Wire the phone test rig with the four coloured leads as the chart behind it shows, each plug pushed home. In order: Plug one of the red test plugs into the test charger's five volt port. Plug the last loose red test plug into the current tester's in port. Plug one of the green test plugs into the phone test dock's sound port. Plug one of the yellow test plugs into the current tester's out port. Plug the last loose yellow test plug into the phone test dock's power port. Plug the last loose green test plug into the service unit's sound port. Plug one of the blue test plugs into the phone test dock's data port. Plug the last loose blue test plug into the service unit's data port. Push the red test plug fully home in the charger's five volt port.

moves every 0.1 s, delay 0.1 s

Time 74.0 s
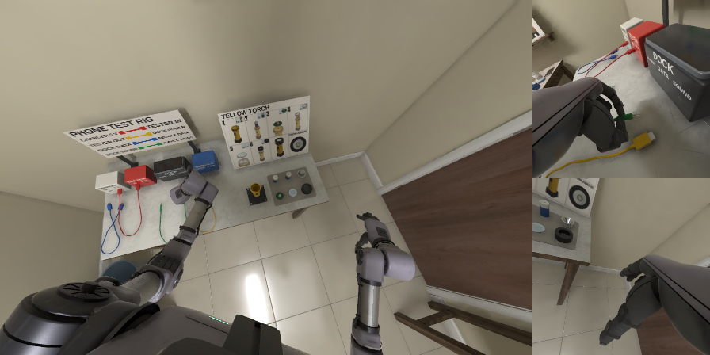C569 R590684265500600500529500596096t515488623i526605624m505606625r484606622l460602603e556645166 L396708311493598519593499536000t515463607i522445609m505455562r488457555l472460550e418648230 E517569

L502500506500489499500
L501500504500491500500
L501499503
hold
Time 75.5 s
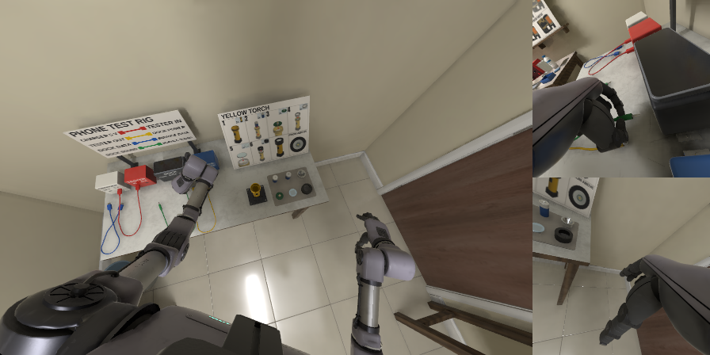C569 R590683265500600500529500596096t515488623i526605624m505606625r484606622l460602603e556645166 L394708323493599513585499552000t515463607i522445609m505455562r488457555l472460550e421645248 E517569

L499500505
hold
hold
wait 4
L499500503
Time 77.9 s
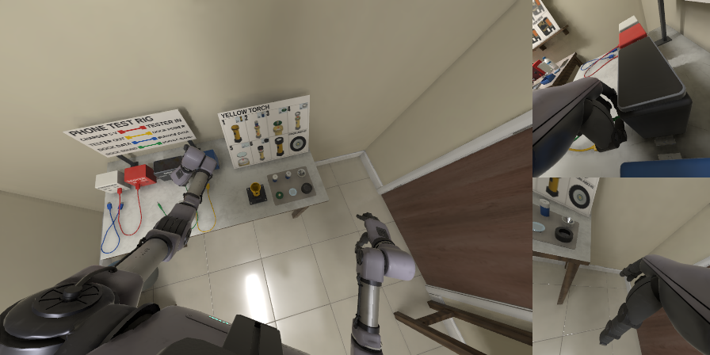C569 R596688270500600500528500596096t515488623i526605624m505606625r484606622l460602603e564649172 L397712333492599512584500554000t513461607i522445609m505455562r488457555l472460550e429645263 E517569

hold
hold
L500496508501499500500
L503496509501497500500
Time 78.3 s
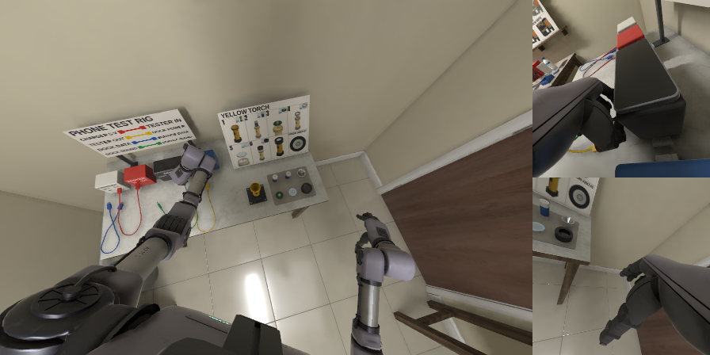C568 R597687267500600500530500595096t515488623i526605624m505606625r484606622l460602603e563648168 L399712334493599512585500552000t512461607i522445609m505455562r488457555l472460550e430644263 E517569

L504496509500497500500
L503497509500498500500
L501497508501500500500
L500497508501502500500t508487492i499516488
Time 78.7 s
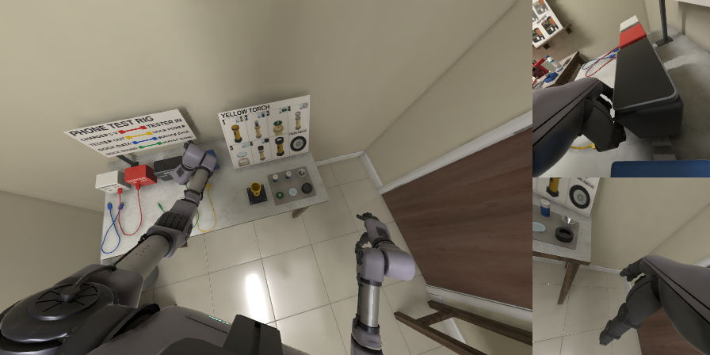C569 R595688271500600500528500596096t515488623i526605624m505606625r484606622l460602603e564649172 L397712335492599511582500557000t513460607i522445609m505455562r488457555l472460550e430644266 E517569

L499497508501502500500
hold
L500496508
hold
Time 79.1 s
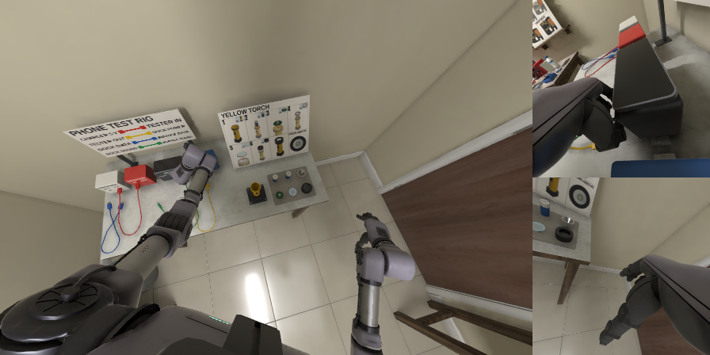C569 R596688270500600500528500596096t515488623i526605624m505606625r484606622l460602603e564649172 L397712335492599511583500556000t513461607i522445609m505455562r488457555l472460550e430644266 E517569

hold
L500497506501501500500
L500497503
L500498501501502500500
L500500499500503500500
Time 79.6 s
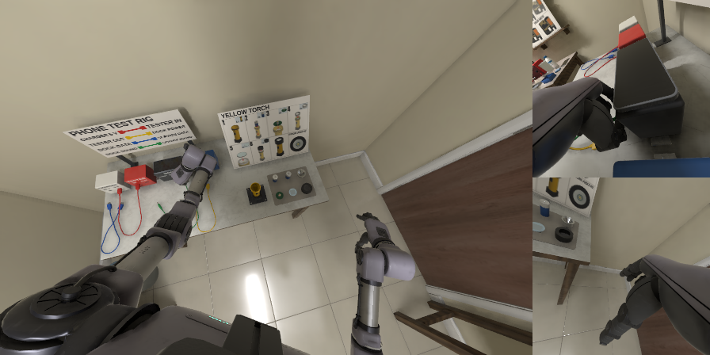C568 R597687267500600500530500595096t515488623i526605624m505606625r484606622l460602603e563648168 L400712334492599512584500554000t514461607i522445609m505455562r488457555l472460550e431644264 E517569

L500500499500502500500
Lt507488494i499515490
Lt506492496i499511493
Lt505495498i499508495
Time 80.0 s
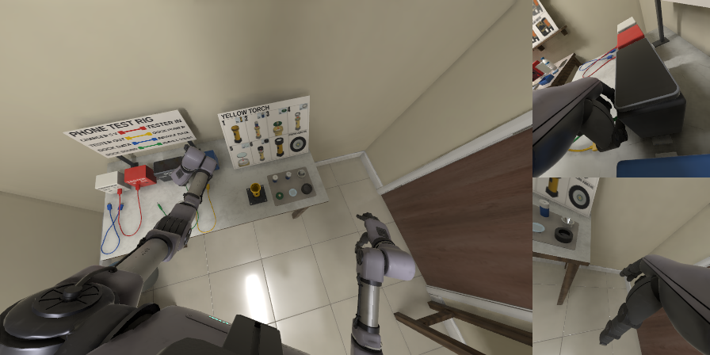C569 R590683265500600500529500596096t515488623i526605624m505606625r484606622l460602603e556645166 L392708331493599513585500552000t515461607i522445609m505455562r488457555l472460550e423641259 E517569

hold
Lt503496498i499506496
Lt501498499i500502499
Lt499500500i500499500
hold
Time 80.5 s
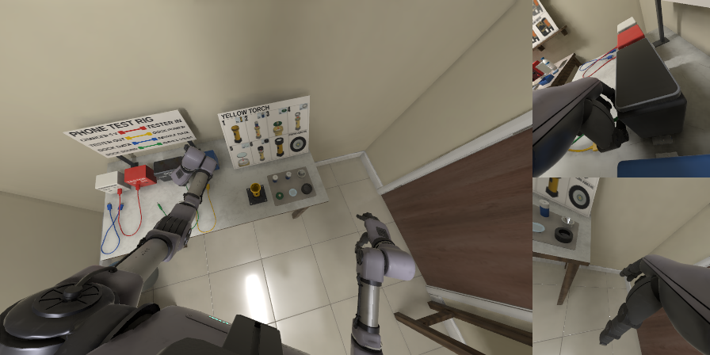C569 R590683265500600500529500596096t515488623i526605624m505606625r484606622l460602603e556645166 L392708331493599513585500552000t515463608i522445609m505455562r488457555l472460550e423641259 E517569

Lt500501500i500499500
hold
Lt501503500i500497500
Lt501505500i501496500
hold
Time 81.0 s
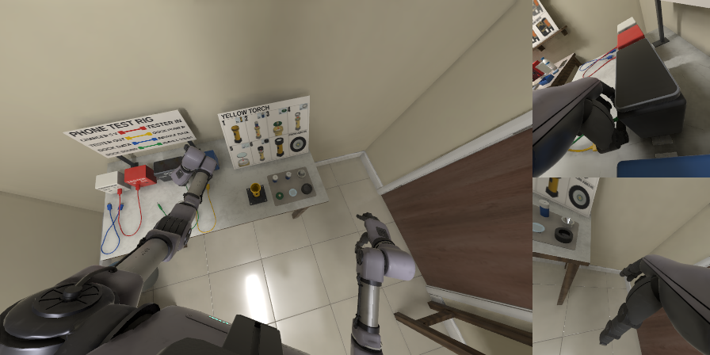C569 R590683265500600500529500596096t515488623i526605624m505606625r484606622l460602603e556645166 L392708331493599513585500552002t515465608i522442609m505455562r488457555l472460550e423641259 E517569

Lt500502500m500501505r500502504l500502504
Lm500501506r500501505l500501504
Lm500500506r500501506l500501505
Lm500500506r500501506l500501505
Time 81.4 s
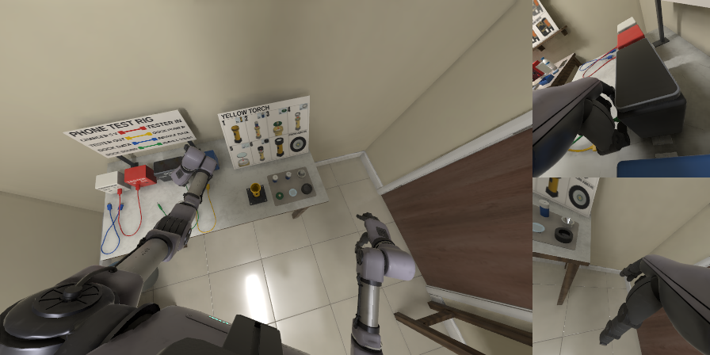C569 R590683265500600500529500596096t515488623i526605624m505606625r484606622l460602603e556645166 L392708331493599513585500552006t515468608i522439609m505456567r488458559l473461554e423641259 E517569

Lt500500501m500500505r500501505
Lm500501505r500501504l500501503
hold
L500499500
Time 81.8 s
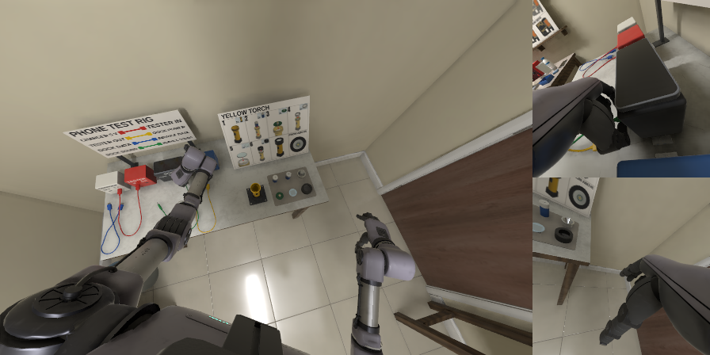C569 R590683265500600500529500596096t515488623i526605624m505606625r484606622l460602603e556645166 L392708331493599513585500552006t515468609i522439609m505456573r489460566l473462559e423641259 E517569

L501492496l500500501
L503485489
L505485477
L508489469
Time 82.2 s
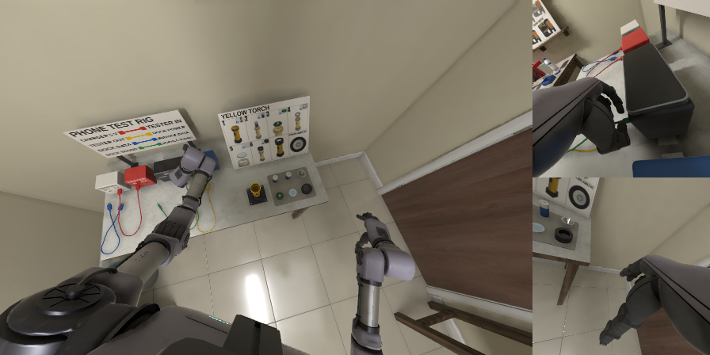C569 R590683265500600500529500596096t515488623i526605624m505606625r484606622l460602603e556645166 L393704328492599513585500552005t515468609i522439609m505457574r489460566l473462560e422643256 E517569

L508493470
L506495478
L503497489
hold
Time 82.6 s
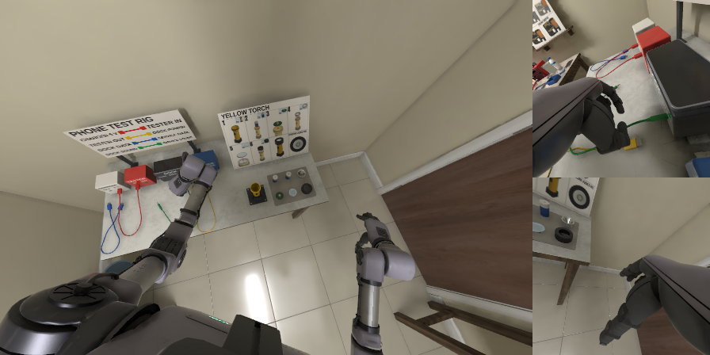C569 R590683265500600500529500596096t515488623i526605624m505606625r484606622l460602603e556645166 L396701317492599513585500552005t515468609i522439609m505457574r489460566l473462560e419646244 E517569

L500500500
hold
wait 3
L512500500501501501500t500503500i500496500
L525501499502502502500
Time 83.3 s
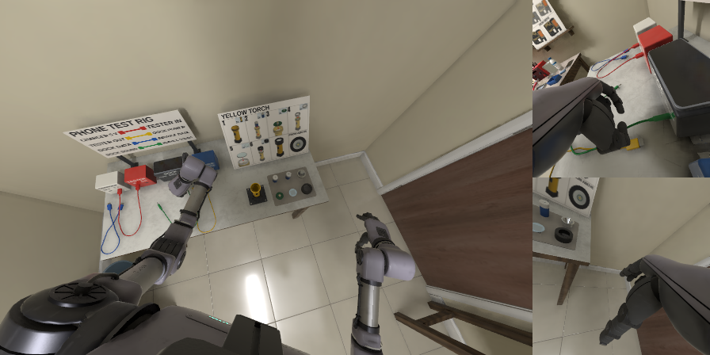C569 R590683265500600500529500596096t515488623i526605624m505606625r484606622l460602603e556645166 L396701317493599513585500552005t515468609i522439609m505457574r489460566l473462560e419646243 E517569

L531512499503502502500
L526524500503502502500
L513527501
L504523501
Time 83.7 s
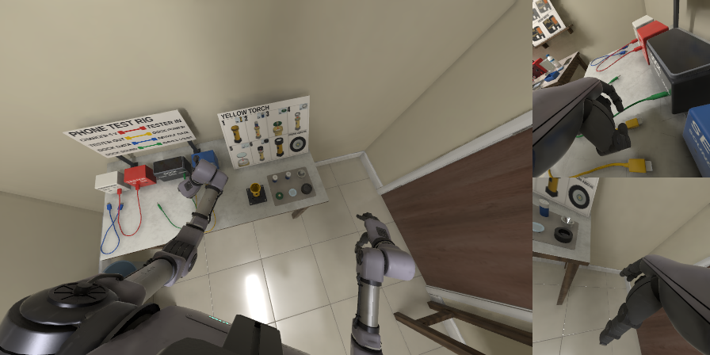C569 R590683265500600500529500596096t515488623i526605624m505606625r484606622l460602603e556645166 L406706317490598516587501550010t515471609i523435610m505457574r489460566l473462560e429648241 E517569

L500513500
L500504500
hold
hold
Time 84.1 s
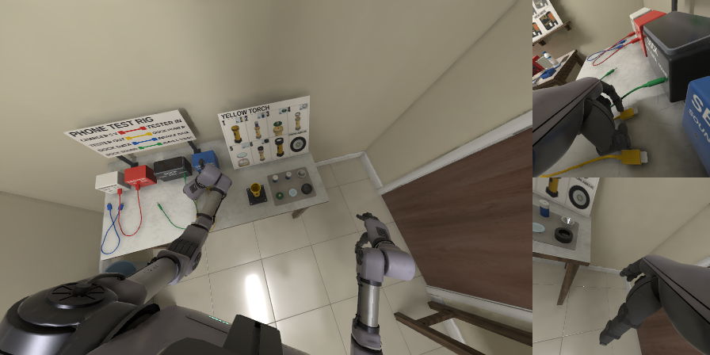C569 R590683265500600500529500596096t515488623i526605624m505606625r484606622l460602603e556645166 L408712317490598517587501550010t515471609i523435610m505457574r489460566l473462560e431648242 E517569

L500500500
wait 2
L498503499500501500500
L495506497500502500500
L493505496
L492503497500501500500
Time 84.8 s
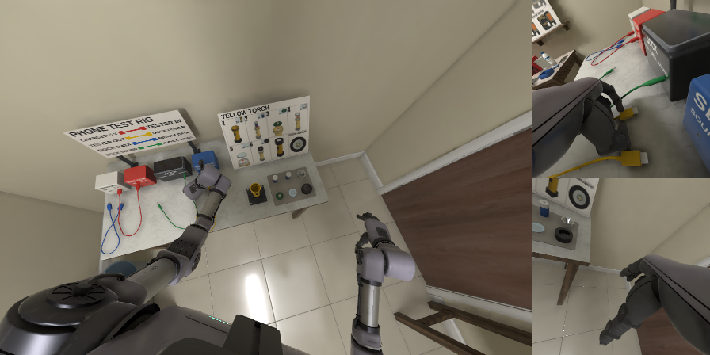C569 R590683265500600500529500596096t515488623i526605624m505606625r484606622l460602603e556645166 L407713316490598517588501548010t515471609i523435610m505457574r489460566l473462560e430648242 E517569

L492503498
L492504498
L495507499
L499510500
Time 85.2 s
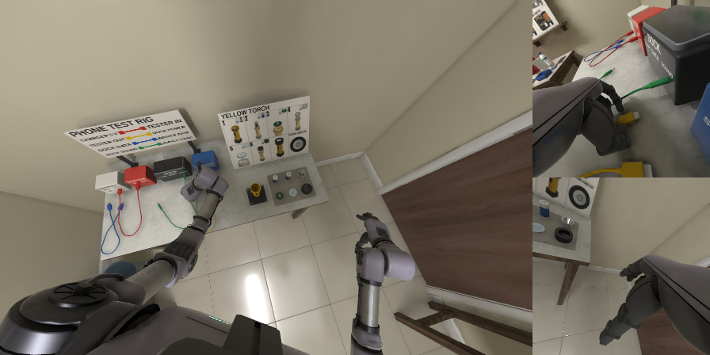C569 R590683265500600500529500596096t515488623i526605624m505606625r484606622l460602603e556645166 L403715315490598517588501547010t515471609i523435609m505457574r489460566l473462560e428648241 E517569

L501508500
hold
Li500501500
Lt500498500i500502500
Lt500494500i499505500
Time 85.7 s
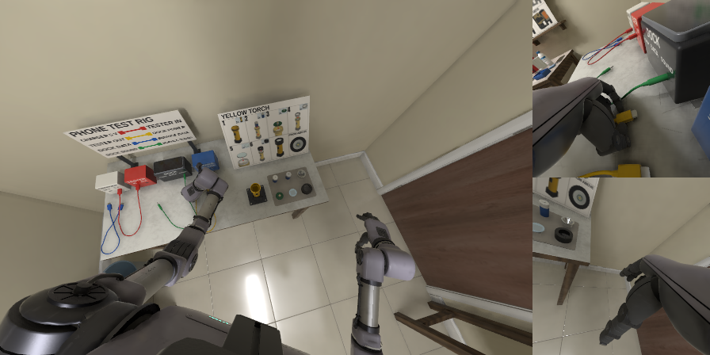C569 R590684265500600500529500596096t515488623i526605624m505606625r484606622l460602603e556645166 L403717316490598517588500547010t515471608i522435609m505457574r489460566l473462560e428648241 E517569

Lt500496500
Lt500497501i500505500
Lt501498499i500504498
Lt502489495i499512493m500500497r500500497l500500498
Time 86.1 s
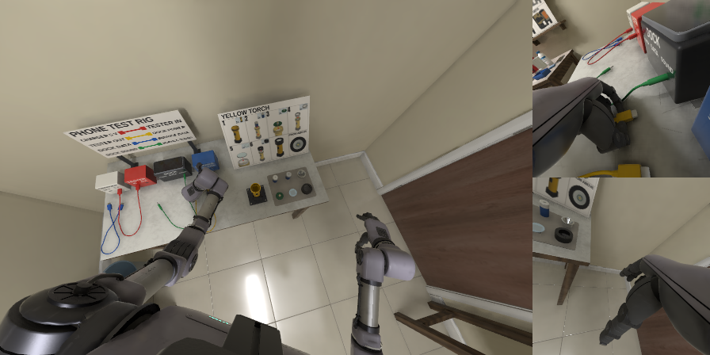C569 R590684265500600500529500596096t515488623i526605624m505606625r484606622l460602603e556645166 L403717316490598517588500548005t515468608i522439610m505457574r489460566l473462560e428648241 E517569

Lt503480489i498519487
Lt503478488i498521486m500500497r500500497l500500497
Lm500500497r500500497
Lm500500497l500500498
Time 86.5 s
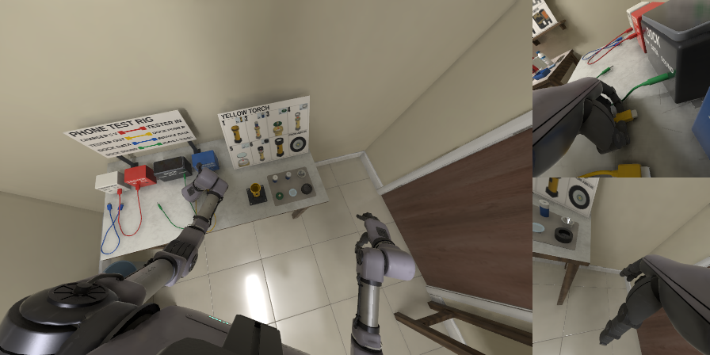C569 R590683265500600500529500596096t515488623i526605624m505606625r484606622l460602603e556645166 L403717316490598517588500548003t516467607i522440609m505457571r489460563l473462558e428648241 E517569

Lt503478488m500500497r500500497l500500498
Li498522485m500500497r500500497l500500498
hold
Lm500500497r500499497l500499498
